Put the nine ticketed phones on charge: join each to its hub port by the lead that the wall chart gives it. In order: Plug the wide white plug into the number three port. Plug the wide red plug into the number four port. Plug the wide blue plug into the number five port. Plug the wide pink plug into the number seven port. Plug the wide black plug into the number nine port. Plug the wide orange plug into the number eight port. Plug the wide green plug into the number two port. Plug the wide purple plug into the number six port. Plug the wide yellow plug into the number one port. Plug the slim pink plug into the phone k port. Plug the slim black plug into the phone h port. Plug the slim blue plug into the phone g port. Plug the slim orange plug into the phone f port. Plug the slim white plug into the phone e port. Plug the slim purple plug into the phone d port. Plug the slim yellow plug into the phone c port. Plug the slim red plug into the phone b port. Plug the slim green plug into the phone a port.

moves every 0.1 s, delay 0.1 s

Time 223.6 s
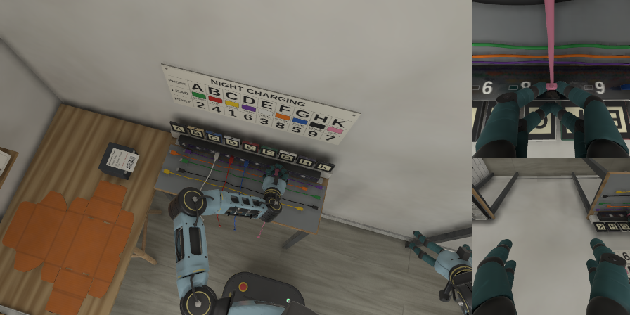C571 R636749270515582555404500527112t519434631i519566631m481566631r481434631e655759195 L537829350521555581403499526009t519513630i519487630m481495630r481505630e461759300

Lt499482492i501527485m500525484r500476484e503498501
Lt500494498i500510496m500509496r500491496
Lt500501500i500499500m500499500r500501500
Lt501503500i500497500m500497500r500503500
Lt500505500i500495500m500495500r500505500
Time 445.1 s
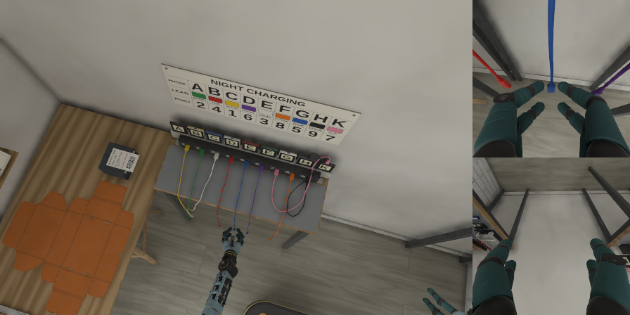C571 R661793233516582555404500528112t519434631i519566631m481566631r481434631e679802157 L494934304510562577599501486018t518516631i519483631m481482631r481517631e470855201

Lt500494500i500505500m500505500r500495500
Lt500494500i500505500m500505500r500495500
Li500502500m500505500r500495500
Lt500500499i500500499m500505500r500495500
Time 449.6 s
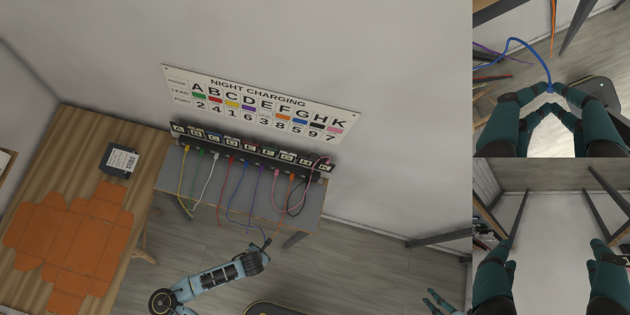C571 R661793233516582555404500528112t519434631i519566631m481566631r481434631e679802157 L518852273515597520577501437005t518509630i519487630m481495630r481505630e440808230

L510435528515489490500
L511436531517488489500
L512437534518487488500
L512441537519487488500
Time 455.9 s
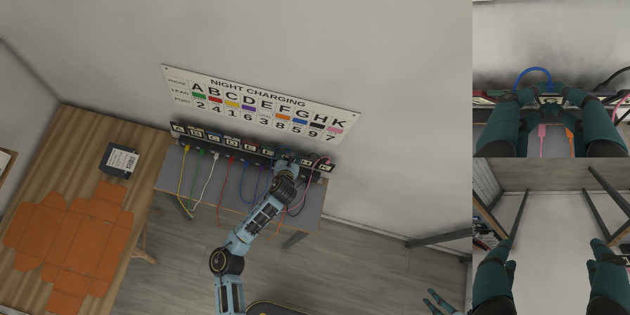C571 R661793232516582555404500528112t519434631i519566631m481566631r481434631e680802157 L545809358519562576596504473005t519509630i519488630m481495630r481505630e489806263

L498499499i502535476
Li502535476
Lt500484492i501528483m500524484r500475484
L499500499t500494498i501510496m500509496r500491496
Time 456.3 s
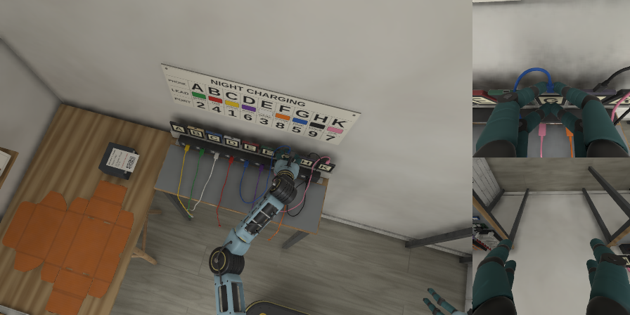C571 R661793233516582555404500528112t519434631i519566631m481566631r481434631e679802157 L545809357519562576596504473005t518509630i519488630m481495630r481505630e489806263

Lt500501500i500499500m500499500r500501500
Lt500503500i500497500m500497500r500503500
Lt500505500i500495500m500495500r500505500
Lt500511500i500490500m500488500r500513500
Lm500488500
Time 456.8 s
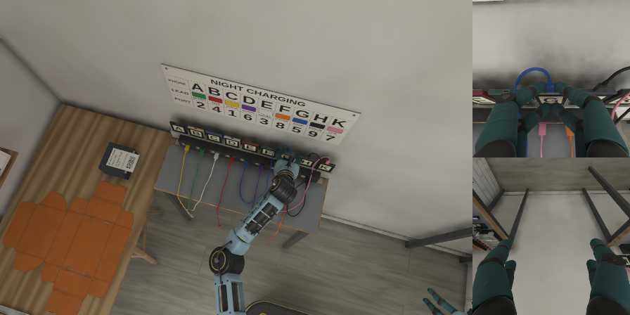C571 R661793233516582555404500528112t519434631i519566631m481566631r481434631e679802157 L545809357519563576596504473012t519512630i519484631m481492630r481508630e489806263

Lt500506501i500496501m500490501r500510501
Li500501500
Li500502500r500503500
hold
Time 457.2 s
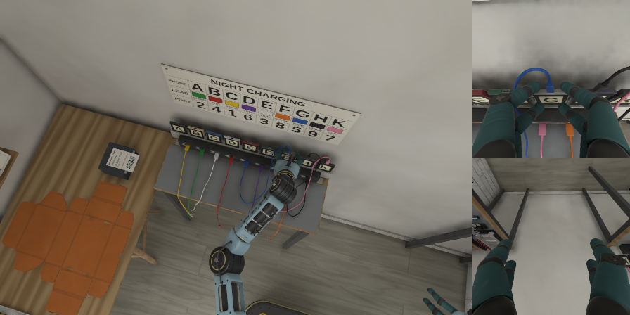C571 R661793233516582555404500528112t519434631i519566631m481566631r481434631e679802157 L545809357519563576596504473027t519521631i519478631m481480631r481520631e489806263

Lm500499500r500501500
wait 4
L498499496
L497498491
L494496482
L491495472
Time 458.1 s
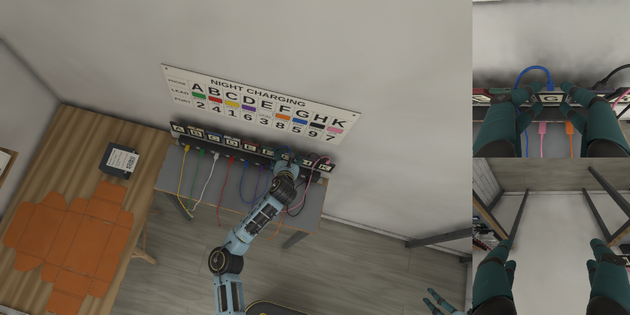C571 R661793233516582555404500528112t519434631i519566631m481566631r481434631e679802157 L544809356519563576596504473027t519521631i519479631m481479631r481521631e488806262

L488494461e472507492
L486492452499500500500e468506490
L485492444495500501500e470503490
L485492440491500502500e474500491
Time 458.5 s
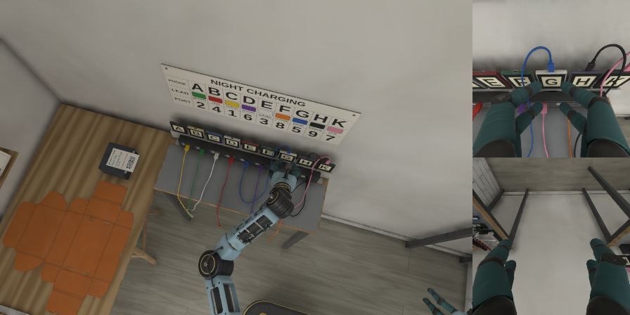C571 R661793233516582555404500528112t519434631i519566631m481566631r481434631e679802157 L541807344519562576596504473026t519521631i519479631m481479631r481521631e480809260

L486492439486500503500e483495495
L488493439482499504500e492491499
L490494439478499504500e498488502
L490495440476500505500e499484503
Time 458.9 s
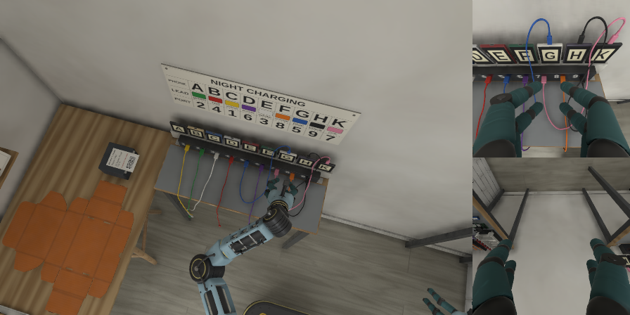C571 R661793233516582555404500528112t519434631i519566631m481566631r481434631e679802157 L537805327517571569596503473026t519521631i519479631m481479631r481521631e473808258

L491501441476500505500
L490508443477500505500
L490521445480500505500
L490532447482500504500e488510492
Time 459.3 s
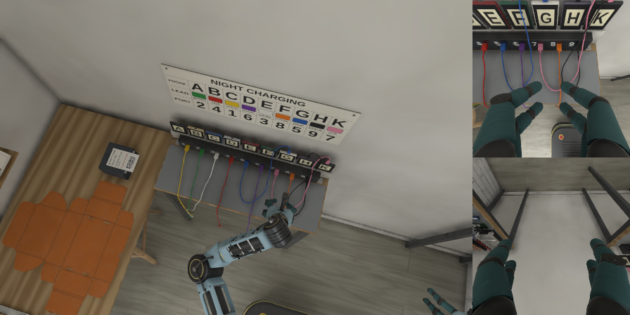C571 R661793233516582555404500528112t519434631i519566631m481566631r481434631e679802157 L534806306513587548596501473026t519521631i519479631m481479631r481521631e471805258

L491542449484500504500e483515488
L491548450486500504500
L491552450487500504500
L491554452488500503500
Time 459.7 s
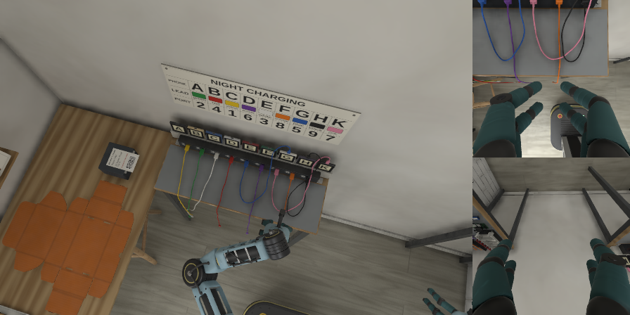C571 R661793233516582555404500528112t519434631i519566631m481566631r481434631e679802157 L531819290509594534596501473026t519521631i519479631m481479631r481521631e467810254

L492557458490500503500
L494560465492500502500
L496564475496500501500
L498568483500500499500
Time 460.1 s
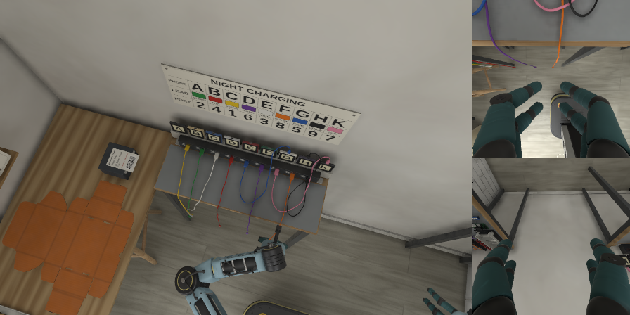C571 R661793233516582555404500528112t519434631i519566631m481566631r481434631e679802157 L529837278506597524596501473026t519521631i519479631m481479631r481521631e460816248

L499570489503500499500
L499572493505500498500e483512475
L500572495506500498500
L500572496507501497500
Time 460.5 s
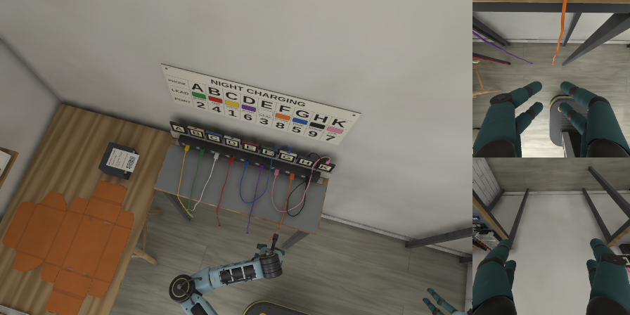C571 R661793233516582555404500528112t519434631i519566631m481566631r481434631e679802157 L529860275507596527596501473026t519521631i519479631m481479631r481521631e454822239

L500572498510501497500
L500573501513501496500
L501572505516500495500
L502572508519500494500
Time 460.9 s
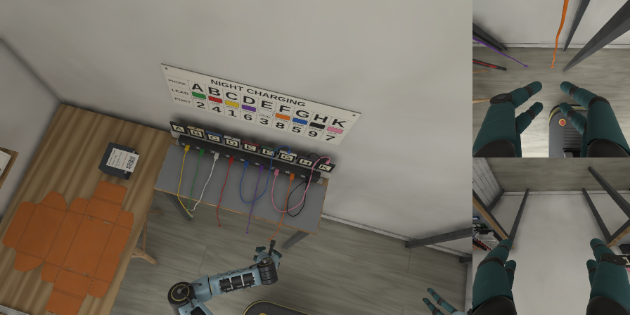C571 R661793233516582555404500528112t519434631i519566631m481566631r481434631e679802157 L529880275509593535596501473026t519521631i519479631m481479631r481521631e451827233

L503571510521501494500e508531472
L504569511522501494500e514538464
L505566512520501494500e521543457
L504562513517501495500e528545454
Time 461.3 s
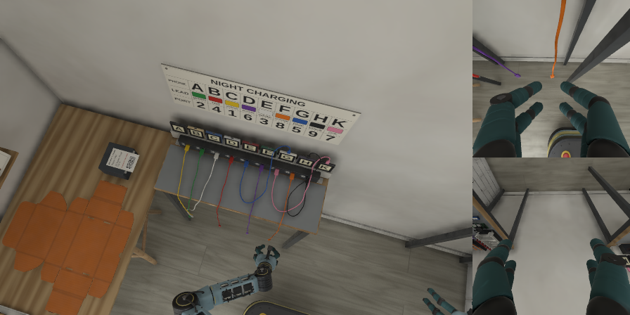C571 R661793233516582555404500528112t519434631i519566631m481566631r481434631e679802157 L531903279514583553596500474026t519521631i519479631m481479631r481521631e453836224

L503556513514501496500e532541457
L502549513511500498500e535535463
L501538511508500498500e531526472
L501527507506500499500e525518481
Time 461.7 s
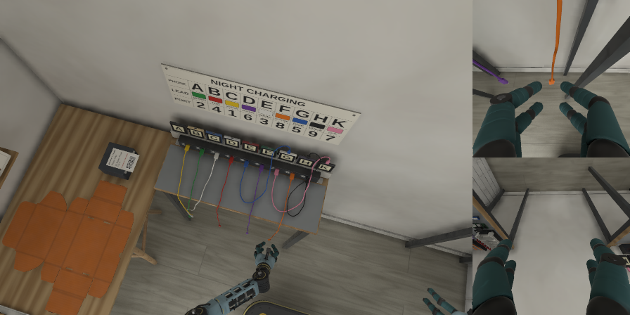C571 R661793233516582555404500528112t519434631i519566631m481566631r481434631e680802157 L532922285519572567596500473026t519521631i519479631m481479631r481521631e463849211

L500516504e515510489
Le509505495
hold
hold
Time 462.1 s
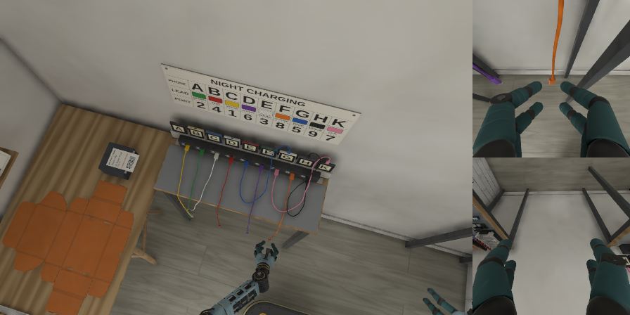C571 R661793233516582555404500528112t519434631i519566631m481566631r481434631e679802157 L533927286519569569596500473026t519521631i519479631m481479631r481521631e468854207

hold
hold
L501500500501497500500
L503501501502495500500e514508490
L505503502503490501500e527514482
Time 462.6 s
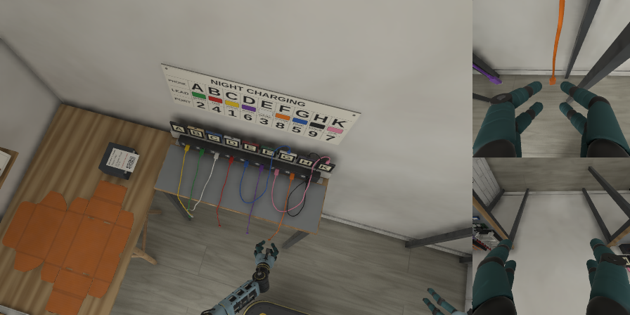C571 R661793233516582555404500528112t519434631i519566631m481566631r481434631e679802157 L533928287518569570597501474026t519521631i519479631m481479631r481521631e469854206

L506505503504487502500e538517477
L506506504505485503500e546516477
L506508504505485503500e548513480
L505510506505488502500e545510486
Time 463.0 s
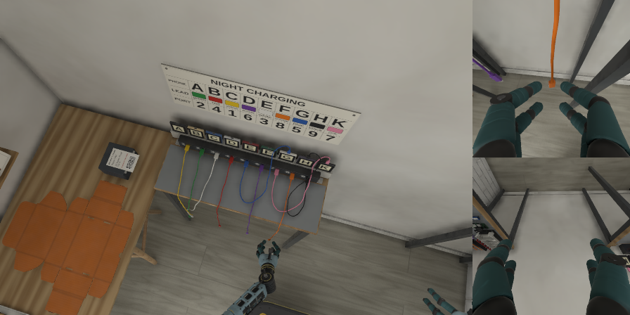C571 R661793232516582555404500528112t519434631i519566631m481566631r481434631e679802157 L535929288508566575599503487026t519521631i519479631m481479631r481521631e479858200

L504512508503491501500e539506493
L502512508e530504498
L501509507e521502500
hold
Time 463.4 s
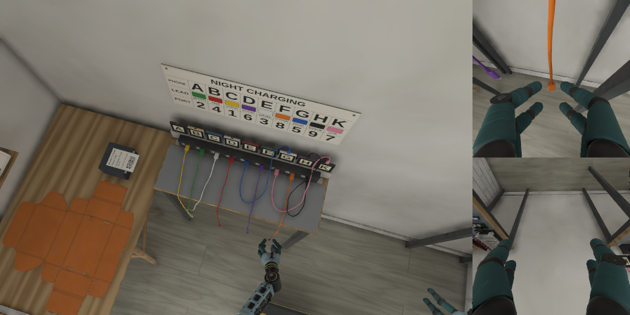C571 R661793233516582555404500528112t519434631i519566631m481566631r481434631e679802157 L536933291500564577600505496026t519521631i519479631m481479631r481521631e492861197

L500502502
hold
hold
L500500500
Lt500494500i500505500m500505500r500495500
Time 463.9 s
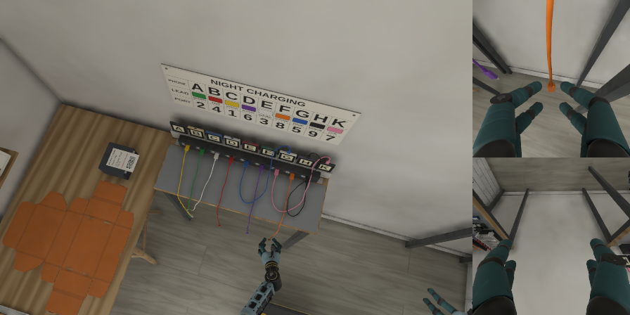C571 R661793233516582555404500528112t519434631i519566631m481566631r481434631e679802157 L536934292499564577600505497026t519521631i519479631m481479631r481521631e494861197

hold
Lm500505500r500495500
Lt500494500i500505500m500505500r500495500
Lt500494500i500504500m500505500r500495500
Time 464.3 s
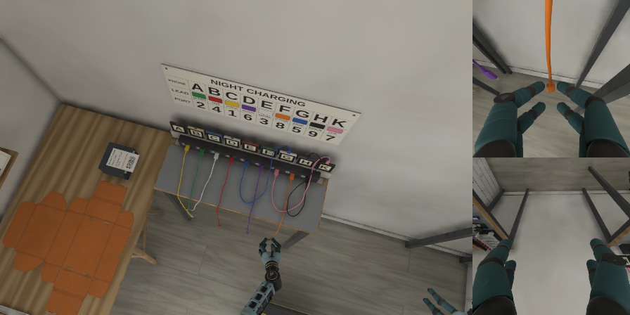C571 R661793233516582555404500528112t519434631i519566631m481566631r481434631e679802157 L536934292499564577600505497017t519516631i519483631m481483631r481517631e495861197

Li500504500m500505500r500495500
Lt500494500i500505500m500505500r500495500
Lt500500499i500499500m500505500r500495500
Li500500499m500505500r500495500
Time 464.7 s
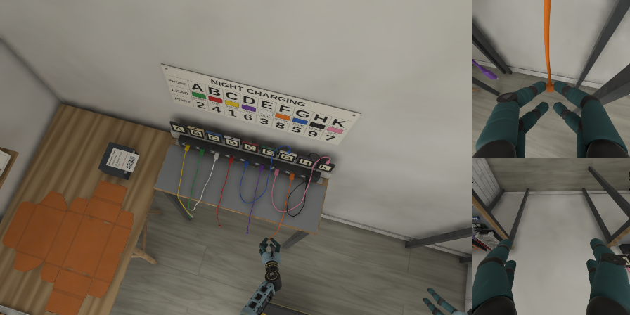C571 R661793233516582555404500528112t519434631i519566631m481566631r481434631e679802157 L536934292499564577600505497009t519511632i519485631m481488631r481512631e495861197

Li500500499m500505500r500495500
Lt500495498i500508497m500506497r500494497
Lt500485494i500522491m500518490r500482490
Lt500478488i500533481m500529479r500471479
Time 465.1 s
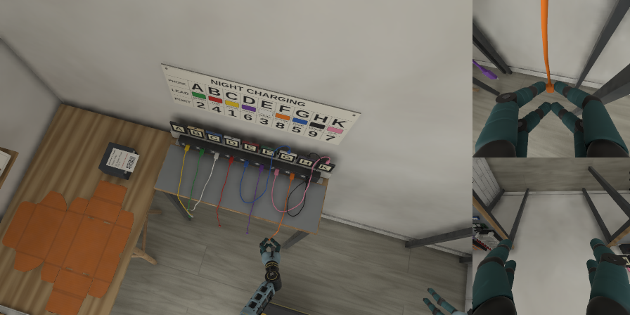C571 R661793233516582555404500528112t519434631i519566631m481566631r481434631e679802157 L536934292499564577600505497009t519510631i519486631m481494631r481507631e495861197

Lt500476486i500536477m500532476r500468476
Lm500531477r500469477
Lt500478487
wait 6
L497499496499501500500
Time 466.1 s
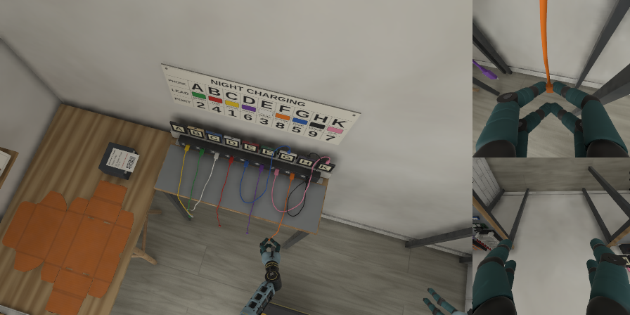C571 R661793233516582555404500528112t519434631i519566631m481566631r481434631e679802157 L536934292499564577600505497005t519508630i519487631m481495630r481505630e495861197

L493498492497503500500e493500490
L487496486494505499500e484499483
L481494480491507498500
L475490475488507498500
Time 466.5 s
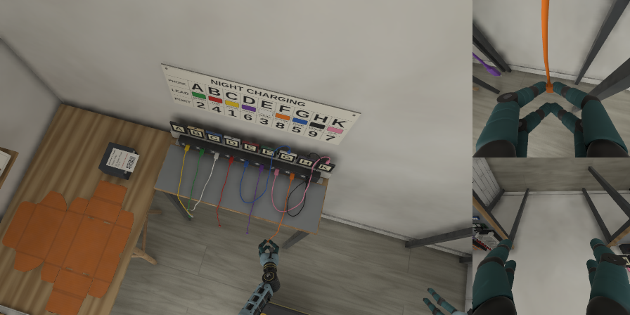C571 R661793233516582555404500528112t519434631i519566631m481566631r481434631e679802157 L534933289502567574600504493005t519508630i519487631m481495630r481505630e493861195

L471488473485506498500
L467484475482502498500
L465482479481498499500
L464478484480493500500e465487505
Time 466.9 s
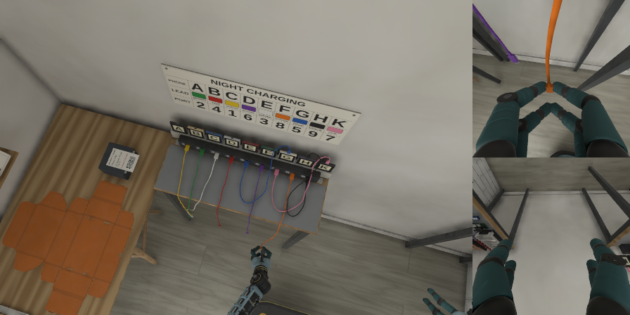C571 R661793233516582555404500528112t519434631i519566631m481566631r481434631e680802157 L524930281507578562599501489005t519508630i519487631m481495630r481505630e479858190

L464475488480490500500e472488508
L465468492480488500500e477490510
L467461493481488500500e481491510
L470451494482489500500e483492512
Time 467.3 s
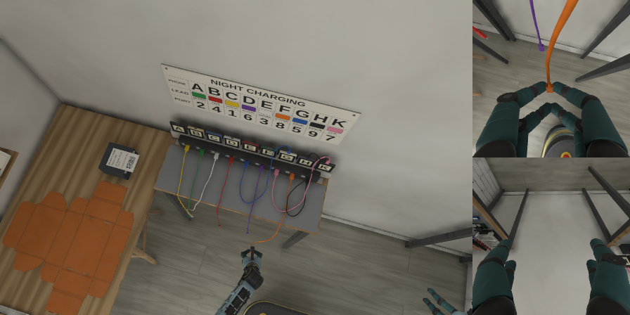C571 R661793233516582555404500528112t519434631i519566631m481566631r481434631e679802157 L513922277501589545600499499005t519508630i519487631m481495630r481505630e469854192

L474444494482490500500e485492514
L477438495484491500500e488493517
L480434496485492499500e487491522
L484432498488493500500e488491525
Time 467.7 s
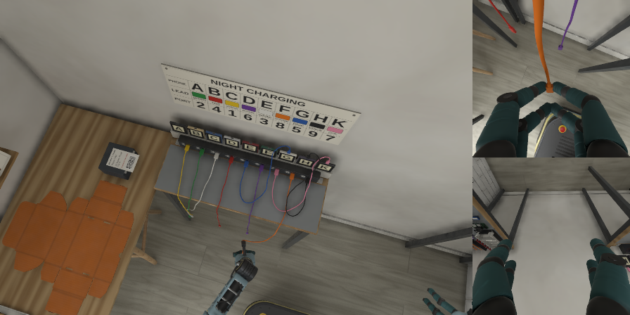C571 R661793233516582555404500528112t519434631i519566631m481566631r481434631e679802157 L505904275498596528600499510005t519508630i519487631m481495630r481505630e463852195

L488430499491495500500e491492527
L492430500e496495528
L495429501e493491532
L498429502500498501500e485481538
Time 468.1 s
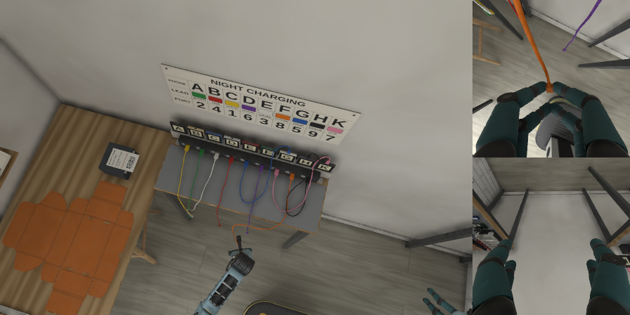C571 R661793233516582555404500528112t519434631i519566631m481566631r481434631e679802157 L501882274498598520599499514005t519508630i519487631m481495630r481505630e460849202

L499428503501499501500e478470544
L499429506503500501500e474461547
L500430509505502501500t500479488i500536476e473453546
L501432515509504500500e474447542
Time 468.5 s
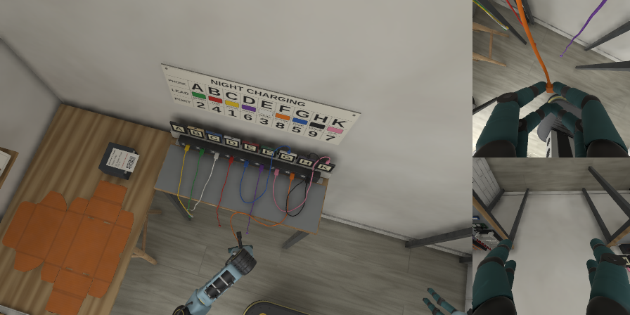C571 R661793233516582555404500528112t519434631i519566631m481566631r481434631e679802157 L502860276497598522599500514005t519508630i519487631m481495630r481505630e454842215

L503434520512506500500e475443536
L504435525516509500500e477440528
L505437529518511500500e482443522
L505438532520511500500e489456517
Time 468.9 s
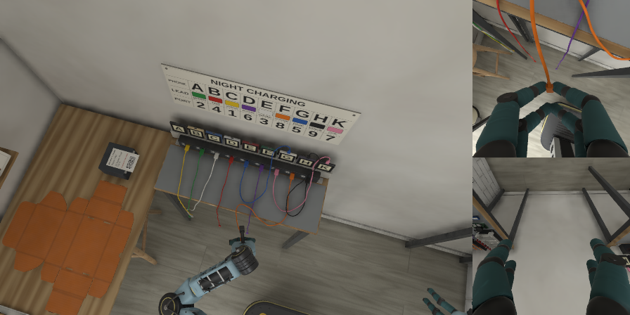C571 R661793233516582555404500528112t519434631i519566631m481566631r481434631e680802157 L503839282498594535600500506005t519508630i519487631m481495630r481505630e446825227

L506440535521512499500
L508443539522512499500
L510448543522512498500
L512455548523511497500
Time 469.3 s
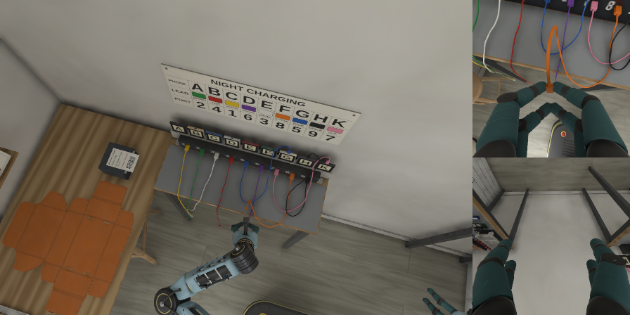C571 R661793233516582555404500528112t519434631i519566631m481566631r481434631e679802157 L505823292504585552600499494005t519508630i519487631m481495630r481505630e444814233

L513462552523510496500
L514467556523510496500
L515470558523509496500
L516475560520508496500
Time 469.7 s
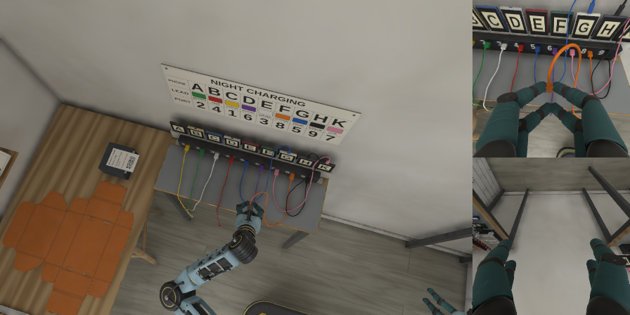C571 R661793233516582555404500528112t519434631i519566631m481566631r481434631e679802157 L510809311515569571598499480005t519508630i519487631m481495630r481505630e448814238

L518479561517506497500
L519485563511505498500
L520490564
L520494563503501500500
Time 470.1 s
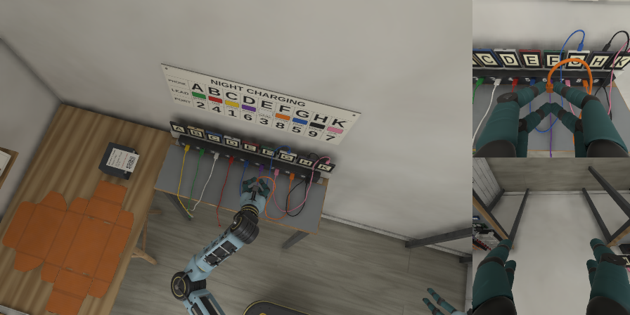C571 R661793233516582555404500528112t519434631i519566631m481566631r481434631e679802157 L516803331522557579596500473005t519508630i519487631m481495630r481505630e457817245

L520497561500500500500
L519500557499500501500
L518502553498500501500
L515503544498500501500
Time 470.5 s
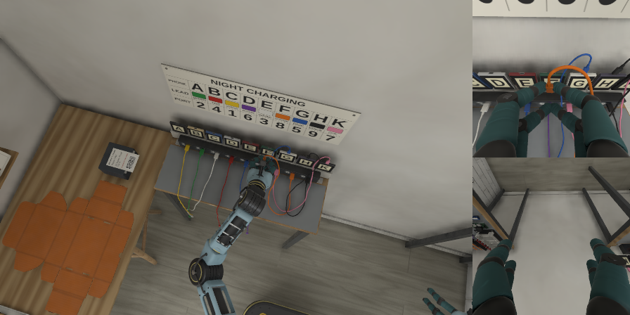C571 R661793233516582555404500528112t519434631i519566631m481566631r481434631e679802157 L522802350523558578596500472005t519508630i519487631m481495630r481505630e471814255

L512504536497499501500
L508503525498499501500
L505502517
L502501509t500478487i500535477
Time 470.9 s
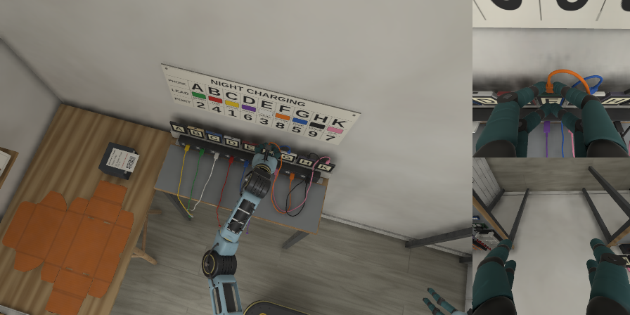C571 R661793233516582555404500528112t519434631i519566631m481566631r481434631e679802157 L526803362522561576596500472005t519508630i519487631m481495630r481505630e482808261

hold
L500500501
hold
hold
hold
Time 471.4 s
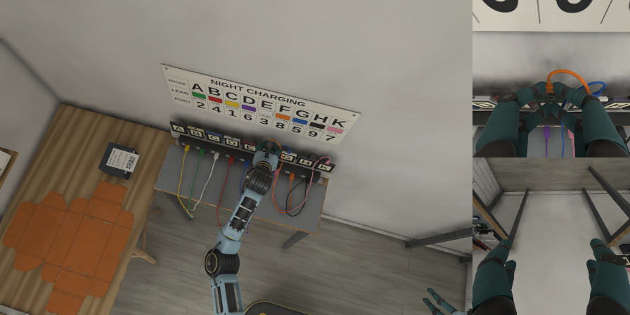C571 R661793233516582555404500528112t519434631i519566631m481566631r481434631e679802157 L527804364522561576596500472005t519508630i519487631m481495630r481505630e485807262

L499501499500499501500
L500502498499499503500
L500504496499498505500
L501505495498497506500
L500506496
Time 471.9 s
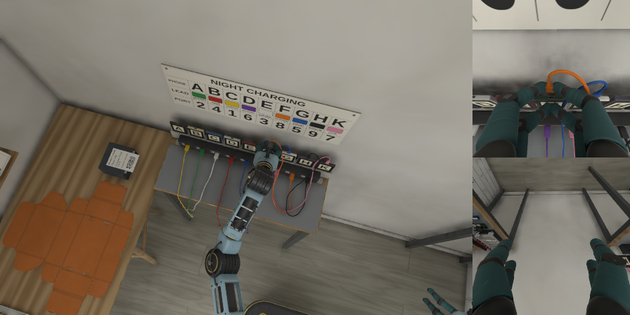C571 R661793233516582555404500528112t519434631i519566631m481566631r481434631e679802157 L527804363520562576596502473005t519508630i519487631m481495630r481505630e485807262

L500506497499498503500
L500507498
L500507499
L500507500
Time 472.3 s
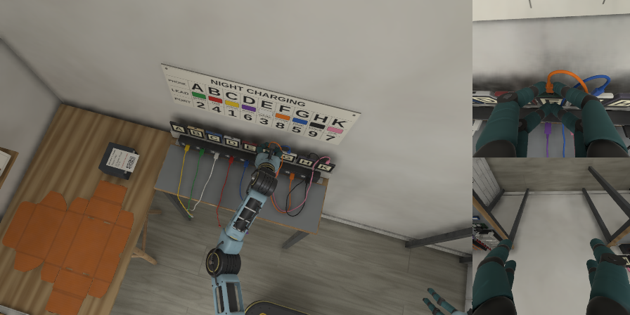C571 R661793233516582555404500528112t519434631i519566631m481566631r481434631e679802157 L527806362515564576597506476005t519508630i519487631m481495630r481505630e486807262

L500506500
L499507500
L499508501
L499508502
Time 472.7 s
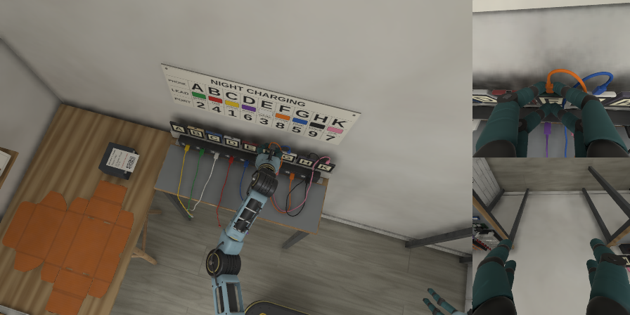C571 R661793232516582555404500528112t519434631i519566631m481566631r481434631e679802157 L527808362514564576597507476005t519508629i519487631m481495630r481505630e486808262

L500509502
L500509502
L499509501
L499509501
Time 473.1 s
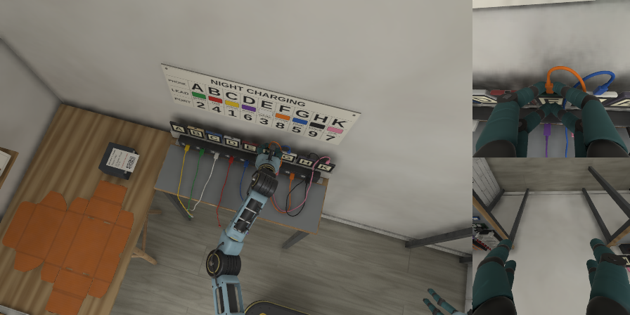C571 R661793232516582555404500528112t519434631i519566631m481566631r481434631e679802157 L528809363515563576597507476005t519508629i519487631m481495630r481505630e486809262

L499509501
L499510501
hold
hold
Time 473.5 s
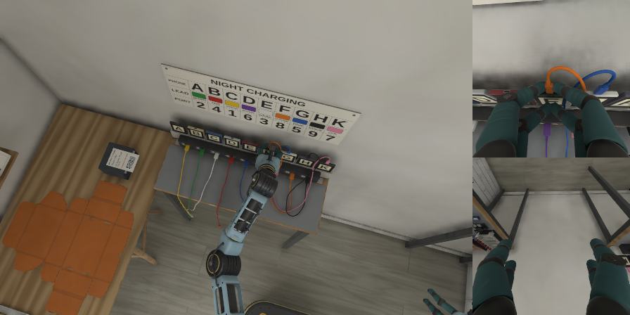C571 R661793232516582555404500528112t519434631i519566631m481566631r481434631e679802157 L528809363515563576597507476005t519508629i519486631m481495630r481505630e486809261

hold
L499504501
L499502500
L499501500
